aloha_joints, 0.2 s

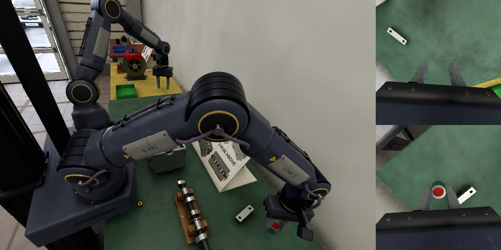R joints 24 47 -12 71 -11 52 -81, 511 -486 79, 1 -1 -100, -82 57 -1, 32. L joints -5 27 -29 91 -7 58 36, 470 370 206, 0 0 -100, -80 60 0, 46. Torso joints 578. Base. Camera 122 -570 629, 41 71 -58, 88 -46 5
[-0.089, 0.479, -0.512, 1.583, -0.117, 1.008, 0.627, 0.41, 0.425, 0.813, -0.203, 1.243, -0.192, 0.908, -1.412, 0.29, 0.578, 0.000, 0.000, 0.000]

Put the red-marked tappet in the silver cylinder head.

[-0.089, 0.479, -0.511, 1.582, -0.117, 1.009, 0.626, 0.41, 0.326, 0.727, -0.217, 1.412, -0.225, 0.859, -1.338, 0.17, 0.578, 0.000, 0.000, 0.000]
